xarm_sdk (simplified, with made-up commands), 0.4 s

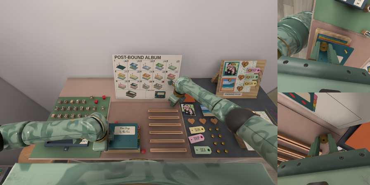R 495 -235 800, -1 0 -100, 67 -74 0, 24. L 237 151 888, 0 1 -100, 100 6 0, 22. Base. Head 0 54. Camera 107 0 1472, 58 0 -81, 0 -100 0
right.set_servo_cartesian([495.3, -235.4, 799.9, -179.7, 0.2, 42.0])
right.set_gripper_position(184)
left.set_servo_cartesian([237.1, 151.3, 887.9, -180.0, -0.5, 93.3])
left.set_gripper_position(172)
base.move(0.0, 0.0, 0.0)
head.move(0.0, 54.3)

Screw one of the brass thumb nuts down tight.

right.set_servo_cartesian([495.3, -235.2, 800.0, -179.8, 0.2, 41.9])
right.set_gripper_position(0)
left.set_servo_cartesian([237.5, 152.3, 888.5, -179.4, -0.4, 85.1])
left.set_gripper_position(2)
head.move(0.1, 54.3)
